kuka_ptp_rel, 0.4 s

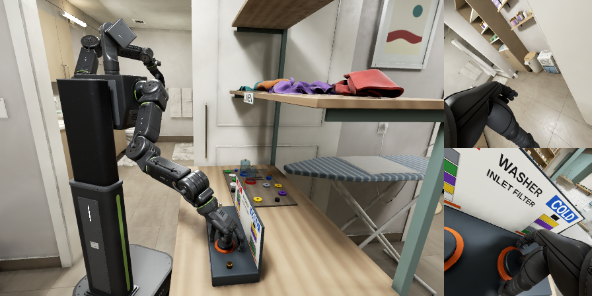R joints -45 10 105 63 55 -54 -25, -260 -654 48, 0 0 -100, -3 -100 0, 74, tips 13 -3 104, 20 81 105, 5 86 105, -8 34 53, -18 33 48. L joints 146 23 -116 107 103 -68 77, 472 32 493, 0 0 -100, -100 0 0, 81, tips 13 10 103, 18 -89 104, 3 -90 105, -11 -90 102, -24 -88 86. Torso joints 803. Base. Camera -781 -802 493, 92 29 -27, 31 -95 2

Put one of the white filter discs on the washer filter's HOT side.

R: PTP_REL {A1 -2.07, A2 -3.37, A3 0.62, A4 9.33, A5 1.86, A6 -5.60, A7 1.65}
R: GRIP(72.3)
R: SET_middle({middle_x 0.0, middle_y -4.2, middle_z 0.5})
R: SET_ring({ring_x 0.0, ring_y 0.0, ring_z 2.2})
R: SET_little({little_x 0.6, little_y 0.2, little_z 0.9})
L: PTP_REL {A1 0.00, A2 0.05, A3 -0.02, A4 0.03, A5 -0.01, A6 0.02, A7 -0.02}
